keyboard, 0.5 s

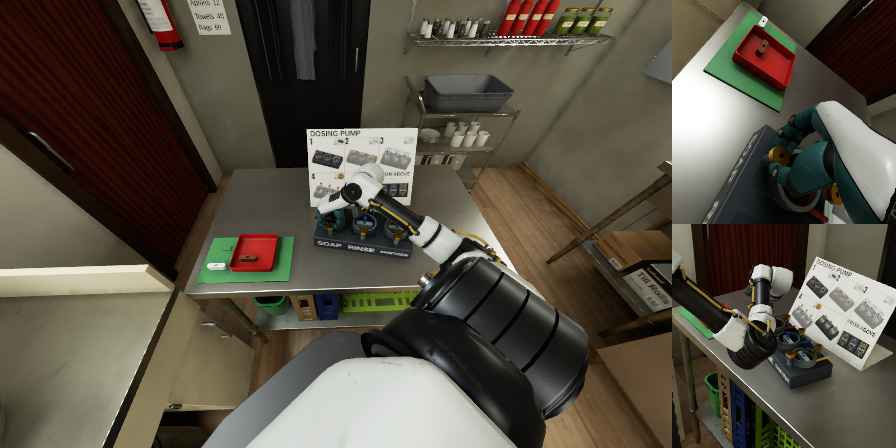R -19 577 476, 1 100 1, -99 0 13, 17, tips 16 31 124, 24 63 125, 6 63 125, -10 42 56, -22 42 51. Base. Head -40 50. Camera 682, 0 77 64, 100 0 0

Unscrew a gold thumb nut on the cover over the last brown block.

> a2 r1 q46 x15
